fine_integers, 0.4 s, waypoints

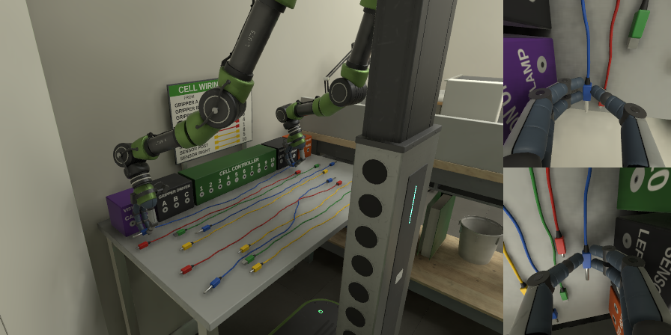R 450 -289 839, 14 -4 -99, 99 3 14, 9, tips 0 -14 144, 12 12 146, -12 12 146. L 434 462 840, 7 5 -100, -100 -1 -7, 8, tips 0 13 145, 12 -12 146, -12 -12 146. Base. Camera -429 838 1397, 66 -65 -38, -70 -71 -2
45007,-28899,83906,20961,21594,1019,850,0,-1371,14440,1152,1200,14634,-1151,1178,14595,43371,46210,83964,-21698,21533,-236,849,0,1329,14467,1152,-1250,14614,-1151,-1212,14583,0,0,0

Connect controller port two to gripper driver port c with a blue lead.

44360,-28444,85096,20258,22290,1072,0,0,-838,14237,1152,701,14436,-1152,768,14418,42872,45738,85137,-20991,22246,-273,0,0,825,14267,1151,-747,14414,-1152,-808,14478,28,-8,-3
